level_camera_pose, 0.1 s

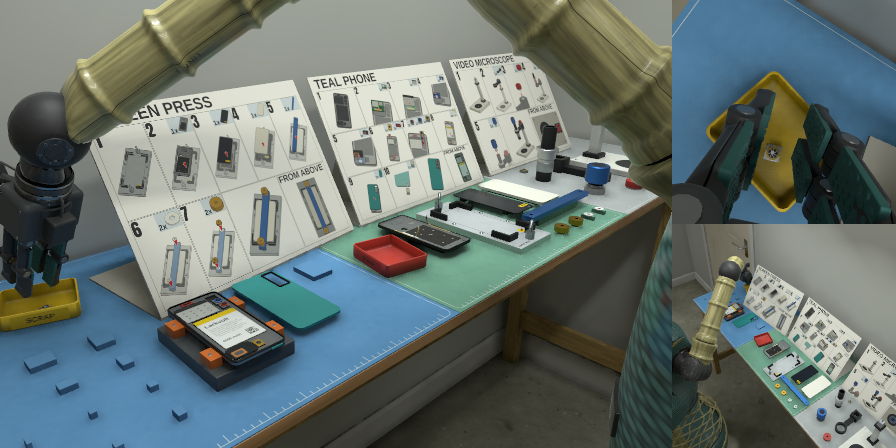R -411 349 698, -39 89 24, 53 0 85, 26. Base. Camera 1262, 0 37 93, 100 0 0
R397587424461589524553500585026 B500500500

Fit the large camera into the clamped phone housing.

R403584420462589525554500584026
